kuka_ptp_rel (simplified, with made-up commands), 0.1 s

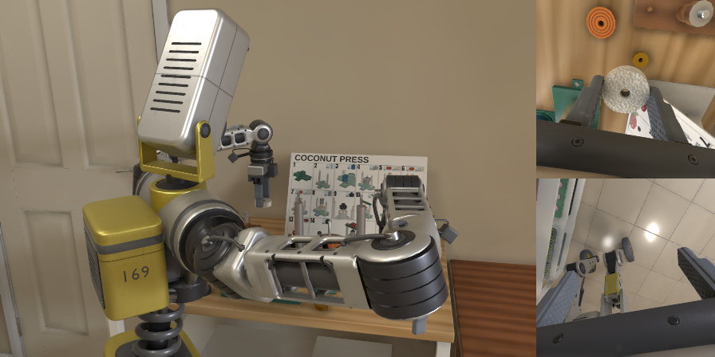R joints 132 69 -122 128 -74 88 -121, 330 -270 214, 0 0 -100, -7 -100 0, 110. L joints 82 76 -76 86 88 -96 -34, 429 474 166, 0 0 -100, 70 71 0, 48. Torso joints 461. Base. Camera -223 -931 720, 41 86 -30, 90 -44 -3

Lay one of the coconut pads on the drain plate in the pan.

L: PTP_REL {A1 0.58, A2 -4.65, A3 -0.06, A4 -2.54, A5 -0.64, A6 -0.68, A7 4.70}
L: GRIP(46.9)
